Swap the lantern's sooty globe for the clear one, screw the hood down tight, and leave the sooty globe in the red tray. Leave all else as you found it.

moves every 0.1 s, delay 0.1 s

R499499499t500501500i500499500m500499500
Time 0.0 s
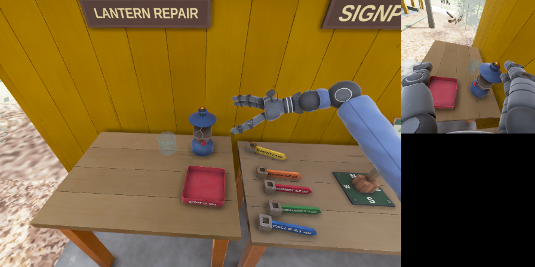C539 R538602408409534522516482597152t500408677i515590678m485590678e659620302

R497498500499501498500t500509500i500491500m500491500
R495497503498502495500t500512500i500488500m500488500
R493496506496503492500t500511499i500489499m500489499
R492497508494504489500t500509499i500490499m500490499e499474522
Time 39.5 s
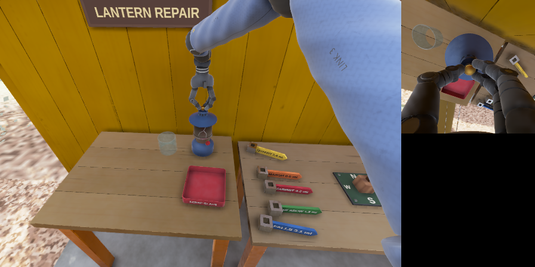C539 R502622456500600500593500536014t500482675i515518677m485518677e547496354

R500498499500451500500
R500498499500462500500
R499498499500481500500
hold
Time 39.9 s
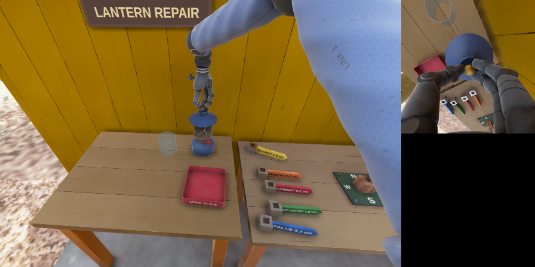C539 R502621456500600500556500583014t500482675i515518677m485518677e547495353

hold
R498498499501502500500t500508497i500495498m500494498
R498497499501503500500t500503499i500498499m500498499
R499497499500506500500t500499500i500501500m500501500
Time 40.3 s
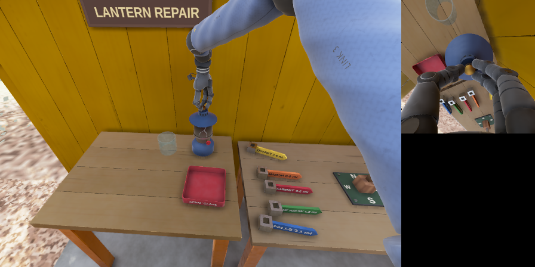C539 R502621456500600500556500583014t500482675i515518677m485519678e548495353

R499498499500512500500t500498500i500502500m500502500e500512506
R498498499500527500500t500497500i500503500m500503500
R498498499500542500500t500496500i500504500m500504500e507524511
R499499500500549500500t500493500i500508500m500505499
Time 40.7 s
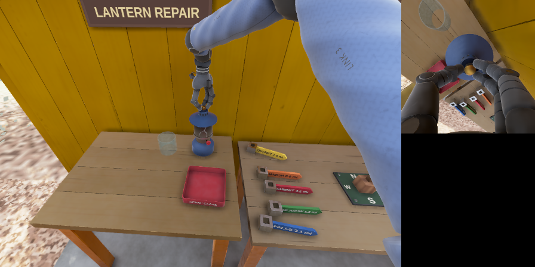C539 R502621456500600500578500563020t500479676i515520677m485523678e550497354

R500500499500550499500t500494501i500508501m500505500
R499499499500549499500m500503500
R498499499500549500500t500498501i500502501
R499499500500550500500
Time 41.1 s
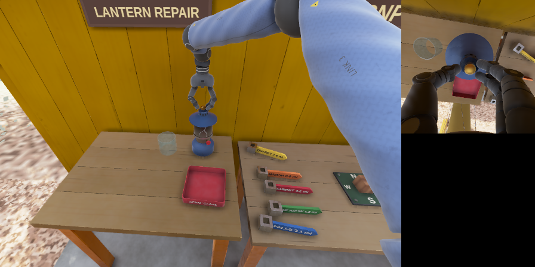C539 R502621456500600500600500495033t500473677i515528678m485527678e554505358

R499499500500550500500t500499500i500499500
R500499499500549499500
R500499499500546499500
R499500499500529500500
